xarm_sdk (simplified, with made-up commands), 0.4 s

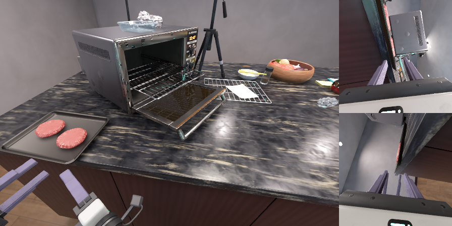R 329 331 19, 49 87 2, 4 0 -100, 56. L 343 458 22, 96 -28 3, -4 -1 100, 57. Camera 156 14 428, 79 13 -59, 16 -99 0
right.set_servo_cartesian([328.6, 331.1, 18.6, -88.9, -1.7, -29.3])
right.set_gripper_position(374)
left.set_servo_cartesian([342.5, 458.3, 21.8, 88.1, -1.4, 73.8])
left.set_gripper_position(379)

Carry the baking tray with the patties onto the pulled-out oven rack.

right.set_servo_cartesian([326.3, 342.3, 10.4, -90.2, -0.2, -30.8])
left.set_servo_cartesian([340.6, 467.2, 10.6, 90.0, 0.1, 76.3])
